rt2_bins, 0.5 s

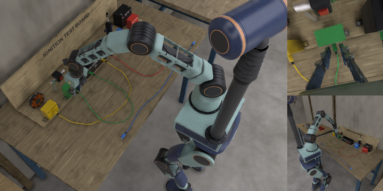R 624 221 882, 24 1 -97, 0 -100 -1, 30. Base. Camera -104 743 2078, 29 -47 -83, -85 -53 0

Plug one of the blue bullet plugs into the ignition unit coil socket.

0 102 130 168 127 129 158 200 128 128 128
